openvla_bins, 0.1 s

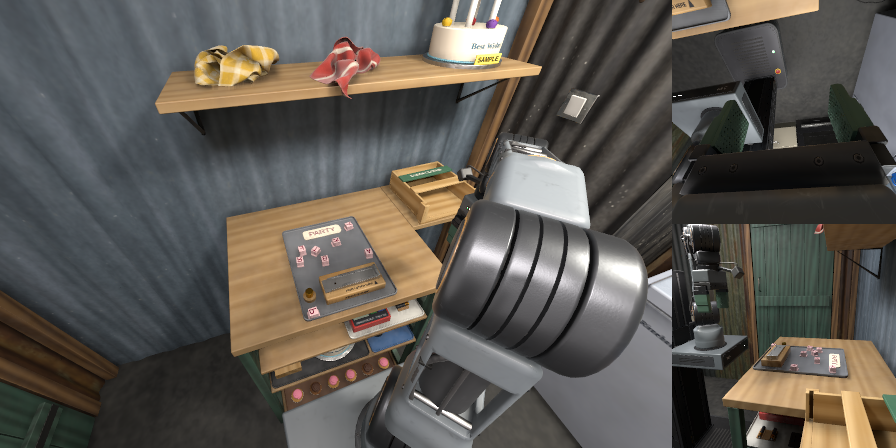R 301 25 565, 0 74 68, 94 -23 25, 90. Base. Camera 1523, 0 -74 -67

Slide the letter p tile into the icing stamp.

109 131 137 127 128 128 135 128 128 128
